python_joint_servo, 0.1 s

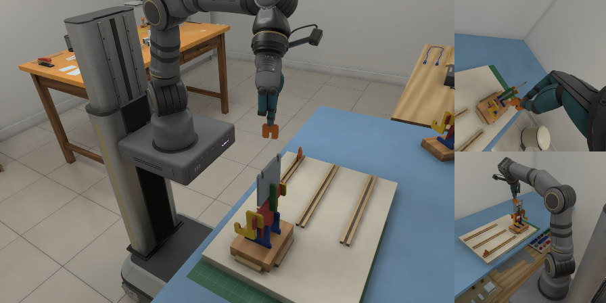R joints 33 9 26 80 -40 77 72, 479 -170 296, 2 -2 -100, 26 -97 2, 0, tips 13 31 104, 14 43 105, 6 38 54. Torso joints 466. Base. Camera 707 -646 586, -47 68 -56, 84 54 -5
arm.servo_j([0.576, 0.161, 0.457, 1.404, -0.697, 1.342, 1.258])
arm.gripper.move(0.000)
arm.move_thumb(0.013, 0.031, 0.104)
arm.move_index(0.014, 0.043, 0.105)
arm.move_middle(0.006, 0.038, 0.054)
torso.move(0.466)
base.move(0.000, 0.000, 0.000)

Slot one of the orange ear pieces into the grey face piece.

arm.servo_j([0.565, 0.356, 0.480, 1.123, -0.824, 1.548, 1.368])
arm.move_thumb(0.015, 0.039, 0.102)
arm.move_index(0.015, 0.040, 0.104)
torso.move(0.465)
